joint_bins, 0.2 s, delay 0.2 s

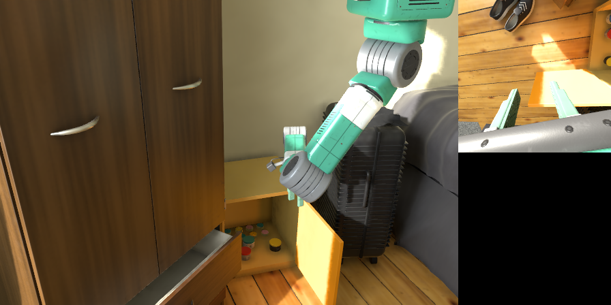R joints -22 47 126 120 -40 -94 -121, 117 -234 567, -2 12 -99, 13 -98 -12, 49. Torso joints 15. Base. Camera 662 917 1333, -23 -88 -42, -96 26 -1

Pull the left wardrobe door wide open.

105 136 116 137 120 133 143 115 129 128 128 128
